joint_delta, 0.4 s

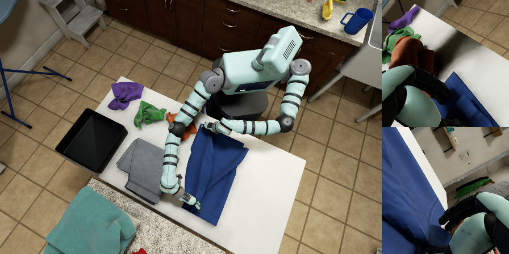R joints 51 52 -6 53 121 -71 -60, 685 -406 832, 44 18 -88, 52 74 42, 35, tips 13 16 105, 18 64 105, 4 64 105. L joints 100 -3 -75 79 114 -70 -8, 282 -256 834, 5 7 -100, 57 82 9, 35, tips 13 -16 105, 18 -63 105, 4 -63 105. Torso joints 158. Base. Camera 715 -440 2014, -37 6 -93, 14 99 1

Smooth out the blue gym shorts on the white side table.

R495511498508502492512501t500499500i500499500m500500500 L529510474505523544482501t500500500i500500500m500500500 B500500500
